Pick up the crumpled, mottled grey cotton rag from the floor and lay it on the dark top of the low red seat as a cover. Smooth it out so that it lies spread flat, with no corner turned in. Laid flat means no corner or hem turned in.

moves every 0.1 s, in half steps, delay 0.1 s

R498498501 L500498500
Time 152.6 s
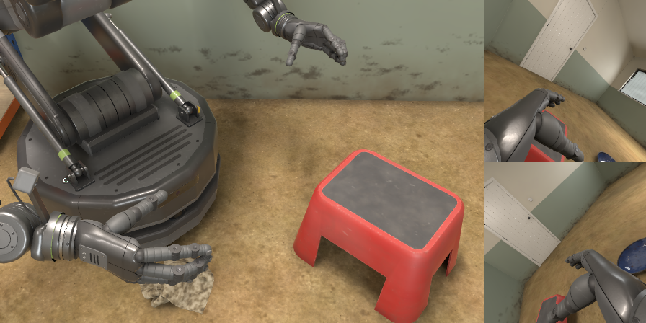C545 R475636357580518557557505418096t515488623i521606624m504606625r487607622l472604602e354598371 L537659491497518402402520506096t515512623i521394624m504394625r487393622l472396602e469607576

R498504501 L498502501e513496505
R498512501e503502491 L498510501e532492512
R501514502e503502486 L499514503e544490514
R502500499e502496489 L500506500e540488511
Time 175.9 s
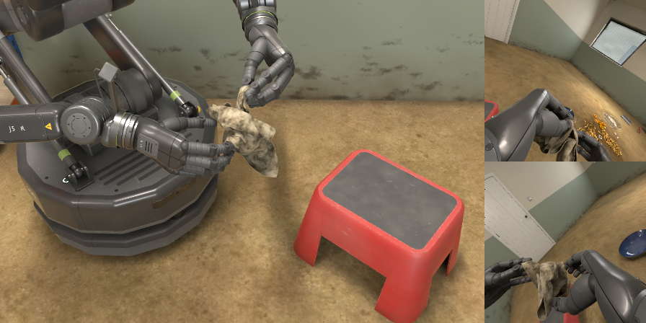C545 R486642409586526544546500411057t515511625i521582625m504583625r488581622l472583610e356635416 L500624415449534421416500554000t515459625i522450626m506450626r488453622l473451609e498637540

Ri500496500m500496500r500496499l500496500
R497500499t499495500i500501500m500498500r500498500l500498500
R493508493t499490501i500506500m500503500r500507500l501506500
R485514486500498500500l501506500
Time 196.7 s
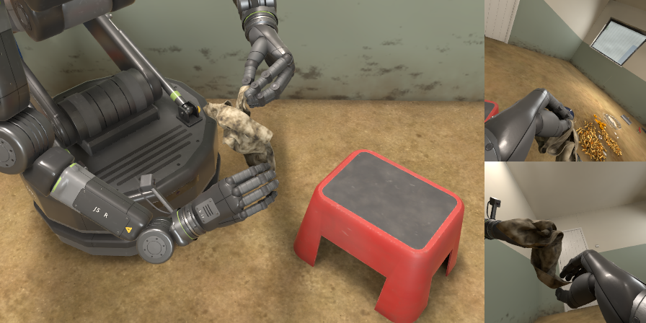C545 R505662405580505560538418457019t515528625i521561626m504563625r488566621l472565609e398644410 L500624415449534421416500554000t515459625i522450626m506450626r488453622l473451609e498637540

R498498501t500505500i500493500m500495500r500496500l501495500
Rt500505500i500493500m500495500r500496500l501495500
Rt500505500i500493499m500495500r500496500l500495500
Rt500505500i500493498m500495500r500496500l500495500
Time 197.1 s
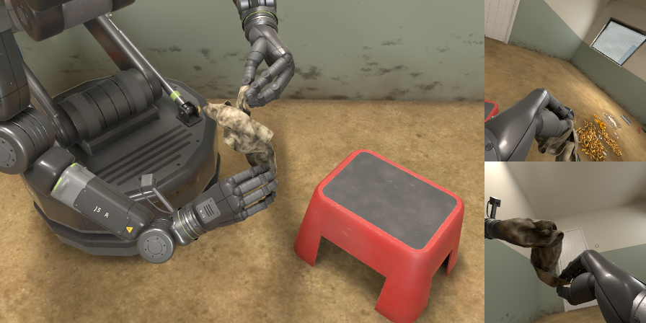C545 R505662405580506560538418457006t515534625i521553626m504557626r488561621l473559609e398644410 L500624415449534421416500554000t515459625i522450626m506450626r488453622l473451609e498637540

Rt499506500m500495500r500496500l500495500
Rt499507500m500494500r500495500l500495500
Rt500509499m500494500r500495500l500495500
Ri500498500m500497500r500495500
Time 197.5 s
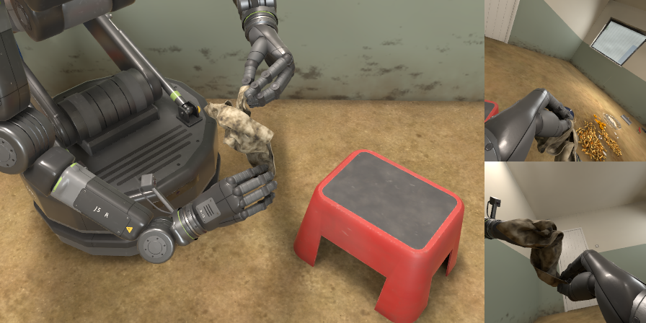C545 R505662405580506560538418457000t514537626i521550625m504551626r488556621l472553609e398644410 L500624415449534421416500554000t515459625i522450626m506450626r488453622l473451609e498637540

R498496501503500501500t502521492i499490496m500495497r500492500
R493494497505502504500t504536482i498480491m501491494r500494500 L499498503
R484492494508504509500t507547472i497474487m501487492 L502500506
R475488488514508517500t507546473e447502515 L504500512
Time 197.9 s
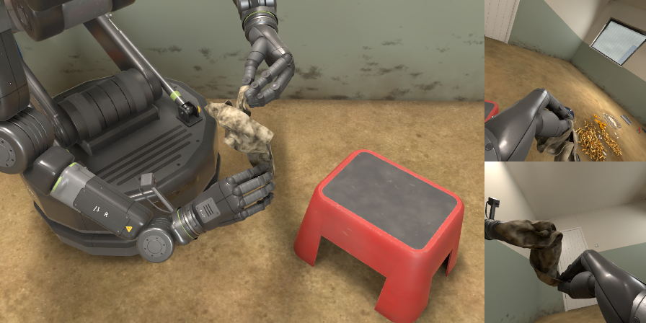C545 R504662405580505560539419456000t514540625i521550625m504549625r488548622l472549609e397644411 L500624415449534421416500554000t515459625i522450626m506450626r488453622l473451609e498637540

R466486487520510522500 L506500515
R458480485523512526500 L508502519
R454476483525514526500 L511506519
R453470481525514526500 L513510518
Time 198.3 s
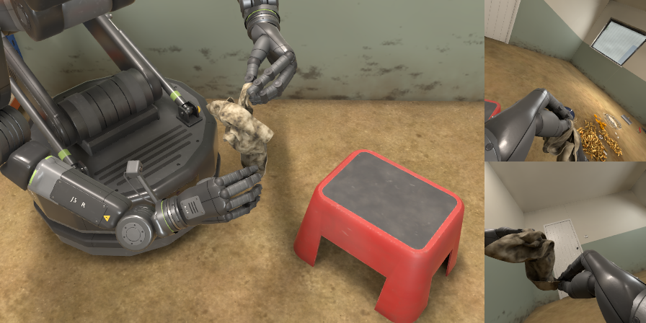C545 R498659402582510556546431444000t515540625i521550625m505549626r488547622l472549609e383643413 L501625417449534421416500554000t515459625i522450626m506450626r488453622l473451609e499635543

R451468483527514528500 L514512520
R451466483524514527500 L514516520
R451462485524514527500 L515520519
R454458486527514528500 L513524515
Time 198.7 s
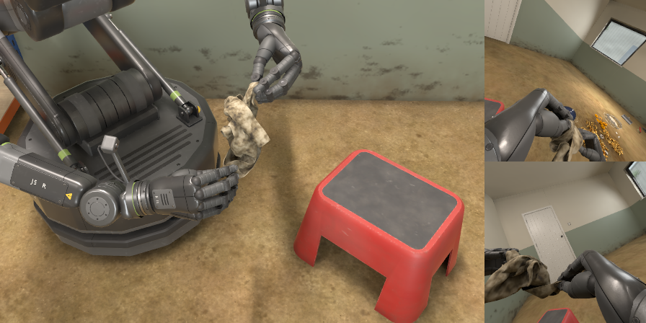C545 R489654398585517550551452429000t515541625i521550626m506549626r488547622l472549609e366639413 L504628421449534421416500554000t515459625i522450626m506450626r488453622l473451609e501631549

R456456489527514528500 L511524512
R457456491527514528500 L510526510
R459456494525514526500 L508524509
R465458495523512526500 L505524507
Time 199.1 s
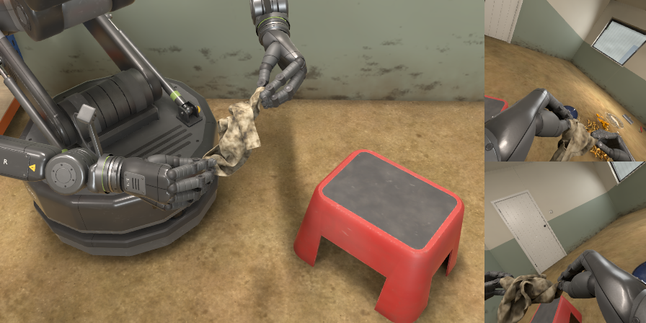C545 R480646395585525546551475418000t515541625i521550626m506549626r488547622l472549609e352630408 L506633424449534421416500554000t515458625i522450626m506450626r488453622l473451609e502628553

R469464497522512524500 L501520504
R476470497516508520500 L501516504
R484480499512506514500 L501510504
R493488500 L501504502
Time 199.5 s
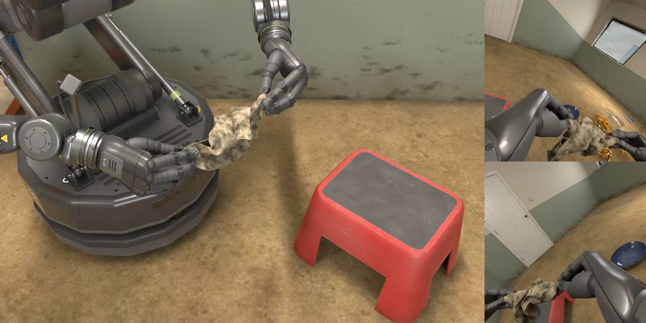C545 R474639394584533543547496412000t515541625i521551626m506549626r488547622l472549609e344622402 L507637425449534421416500554000t515458625i522450626m506450626r488453622l473451609e502627554

hold
R498498501500500500500
hold
hold
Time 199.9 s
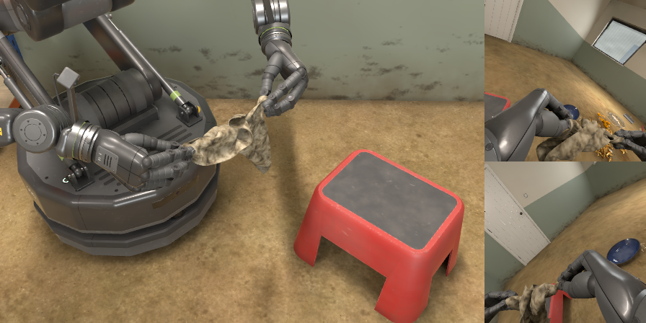C545 R473638394584534543546500411000t515541625i521551626m506549626r488547622l472549609e343621401 L507638425449534421416500554000t515458625i522450626m506450626r488453622l473451609e502627554

hold
hold
hold
hold
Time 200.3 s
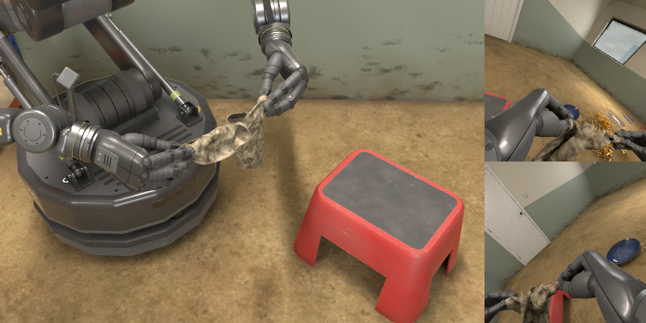C545 R473638394584534543546500411000t515541625i521551626m506549626r488547622l472549609e343621401 L507638425449534421416500554000t515458625i522450626m506450626r488453622l473451609e502627554

hold
hold
hold
hold
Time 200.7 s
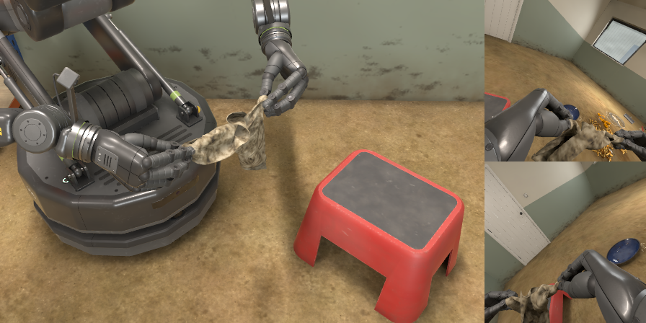C545 R473638394584534543546500411000t515541625i521551626m506549626r488547622l472549609e343621401 L507638425449534421416500554000t515458625i522450626m506450626r488453622l473451609e502627554

hold
hold
hold
hold
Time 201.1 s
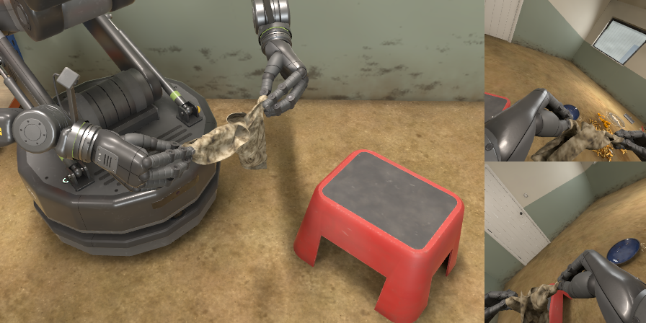C545 R473638394584534543546500411000t515541625i521551626m506549626r488547622l472549609e343621401 L507638425449534421416500554000t515458625i522450626m506450626r488453622l473451609e502627554

hold
hold
hold
hold
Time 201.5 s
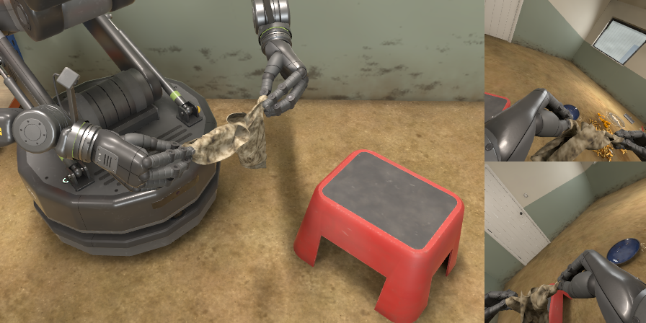C545 R473638394584534543546500411000t515541625i521551626m506549626r488547622l472549609e343621401 L507638425449534421416500554000t515458625i522450626m506450626r488453622l473451609e502627554

hold
hold
hold
hold
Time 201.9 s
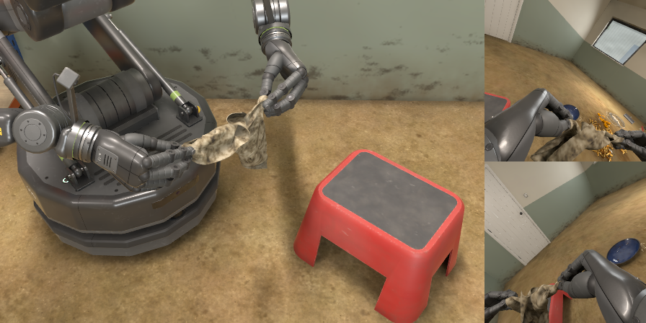C545 R473638394584534543546500411000t515541625i521551626m506549626r488547622l472549609e343621401 L507638425449534421416500554000t515458625i522450626m506450626r488453622l473451609e502627554

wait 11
R495498496 L505498507
R490498492 L510498510
R486498490 L511498512
R487498492 L510498510
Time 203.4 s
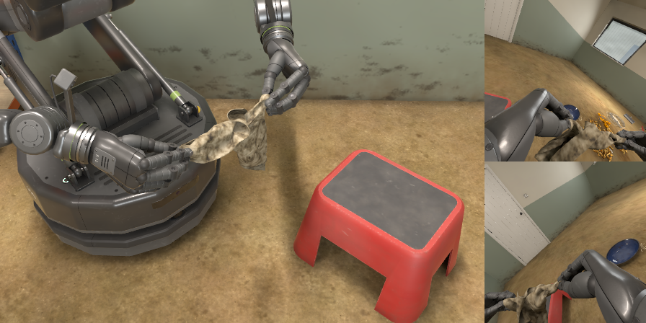C545 R472638393584534543546500411000t515541625i521551626m506549626r488547622l472549609e343620401 L508638426449534421416500554000t515458625i522450626m506450626r488453622l473451609e503626555

R493498493
L502498503
hold
hold
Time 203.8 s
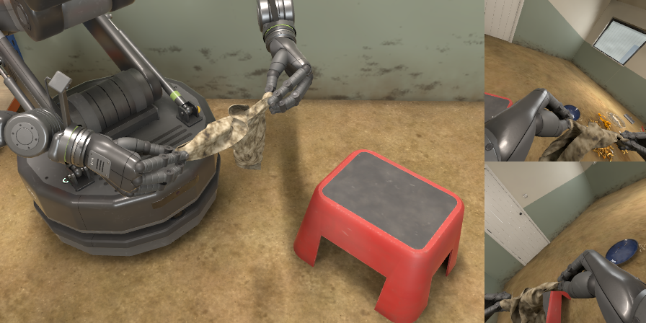C545 R471638392584534543546500411000t515541625i521551626m506549626r488547622l472549609e341618400 L509638427449534421416500554000t515458625i522450626m506450626r488453622l473451609e504624556

hold
hold
hold
hold
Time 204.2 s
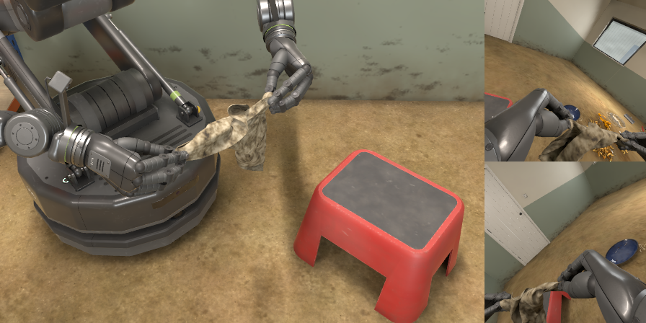C545 R471638392584534543546500411000t515541625i521551626m506549626r488547622l472549609e341618400 L509638427449534421416500554000t515458625i522450626m506450626r488453622l473451609e504624556

hold
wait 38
R505488504 L500516500497500502500
R511476509500498500500 L499536496493502505500
R523460516500496500500e520500469 L495562489489504508500
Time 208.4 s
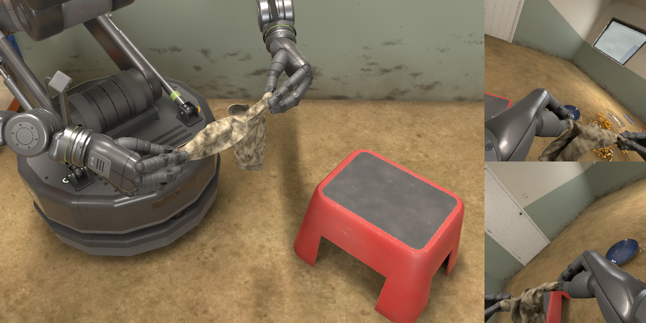C545 R471638392584534543546500411000t515541625i521551626m506549626r488547622l472549609e342618400 L509639427449534421416500554000t515458625i522450626m506450626r488453622l473451609e504624556

R534452520500496500500e531506461 L491578484485504510500
R544450528500496500500e545518464 L487588478484504511500
R549454532500494500500e554526472 L483582475484506511500
R542464529e551526482 L483564475487504509500
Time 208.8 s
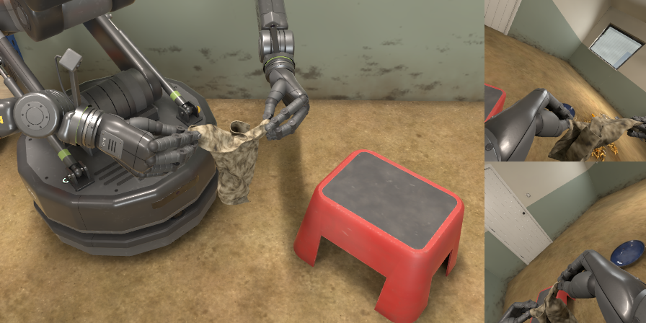C545 R477630396583534545548500412000t515541625i521551626m506549626r488547622l472549609e348620394 L508654424445523420418500557000t515458625i522450626m506450626r488453622l473451609e507627551

R530476523500496500500e539520490 L486542483490504507500
R515486514 L490520490
L498506497
L498500501
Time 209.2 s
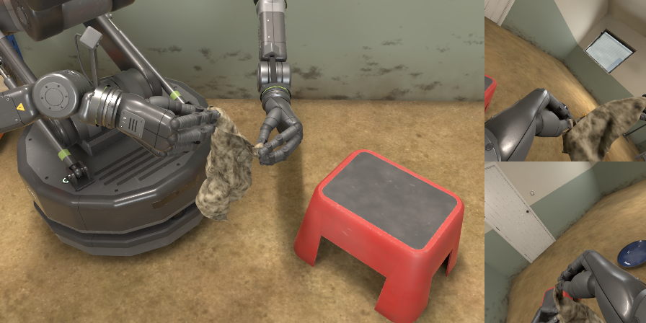C545 R484624401581534547550500414000t515541625i521551626m506549626r488547622l472549609e356624391 L505663420442514420419500559000t515458625i522450626m506450626r488453622l473451609e510630544

hold
hold
hold
R500498500
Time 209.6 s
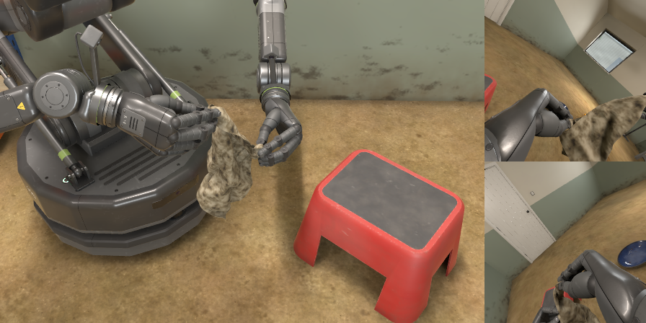C545 R484624401581534547550500414000t515541625i521551626m506549626r488547622l472549609e356624391 L505663420442514420419500559000t515458625i522450626m506450626r488453622l473451609e510630544

hold
hold
hold
hold
